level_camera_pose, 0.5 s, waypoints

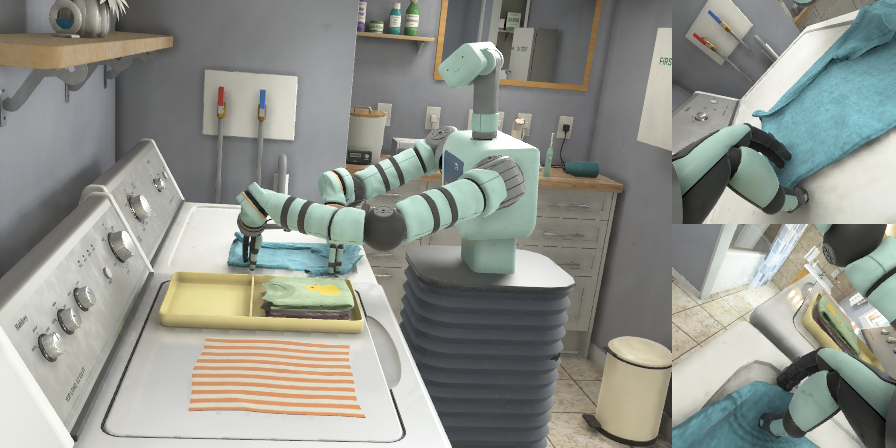R 40 534 1594, 0 100 5, -2 5 -100, 38, tips 12 14 104, 18 65 105, 4 65 105. L -158 535 1603, -2 100 7, 26 7 -96, 36, tips 13 -15 104, 18 -64 105, 4 -63 105. Base. Camera 529, 2 26 97, 100 -8 0
R510633648500600505498505400038t500500500i500500500m500500500 L460634651498600507526507404036t500500500i500500500m500500500 B500500500

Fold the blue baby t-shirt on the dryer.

R510633649500600505498505400032t500502500i500497500m500497500 L460634651499600506527506404021t501489498i500507499m500504499
